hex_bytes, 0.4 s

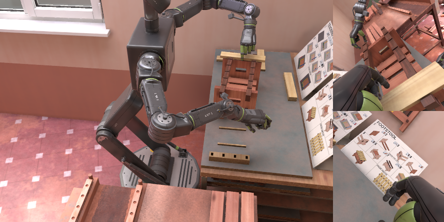R 353 1033 1073, 34 94 4, 93 -34 12, 35, tips 15 22 124, 24 72 125, 7 72 125, -10 40 66, -22 39 59. L 358 962 1550, 0 100 -1, 25 1 97, 37, tips 15 -11 124, 15 -83 125, 6 -43 74, -10 -41 64, -22 -39 59. Base. Camera 1972, -3 65 76, 100 4 0

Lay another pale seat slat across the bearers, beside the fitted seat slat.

7FC800802800800800A3080080080080080080080080080080080080080080080084D99F68E7F679A7E79D480080080080080080080080080080080B80C800800800800800800
